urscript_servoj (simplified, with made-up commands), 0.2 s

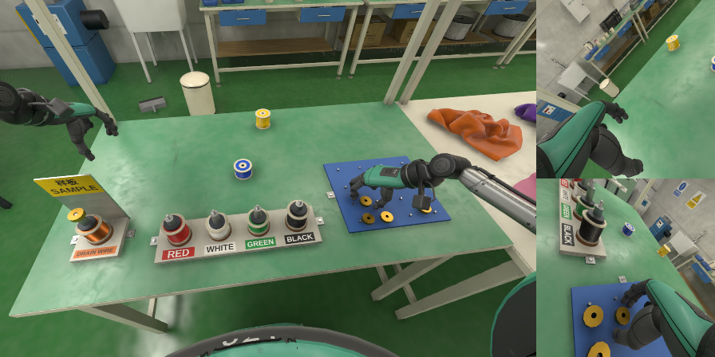R joints -1 61 -12 98 83 -51 -43, 420 -335 23, 0 0 -100, 69 72 0, 45, tips 15 17 125, 23 76 126, 6 76 125, -10 41 66, -22 39 60. L joints 46 54 -36 84 65 -62 -2, 585 343 169, 1 0 -100, -96 29 -1, 74, tips 15 -2 125, 23 -91 125, 7 -91 125, -10 -40 66, -22 -39 59. Torso joints 338. Base. Head -8 49. Camera 95 -11 569, 62 -9 -78, -13 -99 1
right: servoj([-0.0194, 1.0565, -0.2153, 1.7174, 1.4508, -0.8842, -0.7563])
right: rq_move(137)
right: set_thumb([0.015, 0.017, 0.125])
right: set_index([0.023, 0.076, 0.126])
right: set_middle([0.006, 0.076, 0.125])
right: set_ring([-0.010, 0.041, 0.066])
right: set_little([-0.022, 0.039, 0.060])
left: servoj([0.8008, 0.9497, -0.6323, 1.4673, 1.1289, -1.0775, -0.0365])
left: rq_move(58)
left: set_thumb([0.015, -0.002, 0.125])
left: set_index([0.023, -0.091, 0.125])
left: set_middle([0.007, -0.091, 0.125])
left: set_ring([-0.010, -0.040, 0.066])
left: set_little([-0.022, -0.039, 0.059])
set_torso([0.338])
set_base([0.000, 0.000, 0.0000])
set_head([-0.1346, 0.8480])

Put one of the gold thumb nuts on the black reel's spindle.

right: servoj([-0.0210, 1.0578, -0.2142, 1.7194, 1.4488, -0.8825, -0.7495])
right: rq_move(148)
right: set_thumb([0.015, 0.021, 0.125])
right: set_index([0.023, 0.072, 0.126])
right: set_middle([0.006, 0.073, 0.125])
right: set_little([-0.021, 0.039, 0.060])
left: rq_move(59)
left: set_little([-0.021, -0.039, 0.059])
set_head([-0.1369, 0.8464])
